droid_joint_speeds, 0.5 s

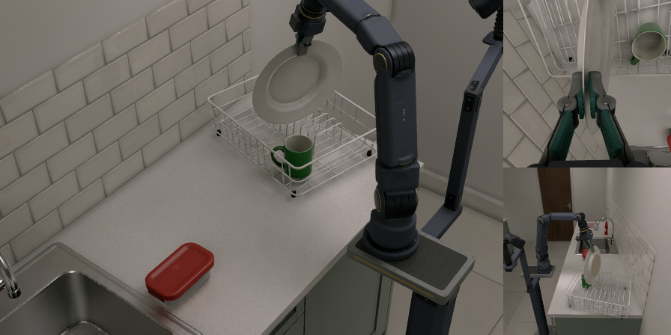R joints 44 11 22 75 -4 74 -88, 521 -204 367, 31 -14 -94, -85 41 -34, 4. Camera -458 1197 1394, 49 -59 -64, -78 -62 -3

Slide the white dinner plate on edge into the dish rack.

[0.31, 0.14, 0.12, -0.11, 0.11, -0.01, -0.54, 1.00]
